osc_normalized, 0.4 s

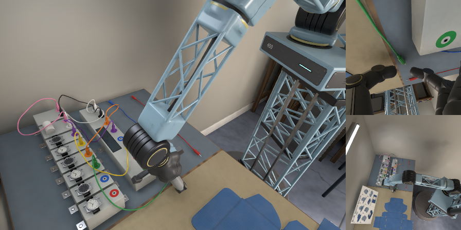R 612 252 35, -38 -33 -86, 32 -92 21, 27, tips 0 -26 158, 30 124 157, 0 24 160, -30 123 158. Base. Camera 756 662 612, -22 -76 -61, -97 21 9

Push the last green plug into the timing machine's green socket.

[0.008, -0.006, -0.044, 0.013, -0.002, -0.014, 0.64, 0.000, 0.000, 0.000, 0.000, 0.000, 0.000, 0.000, 0.000, 0.000, 0.000, 0.000, 0.000, 0.000, 0.000, 0.000]
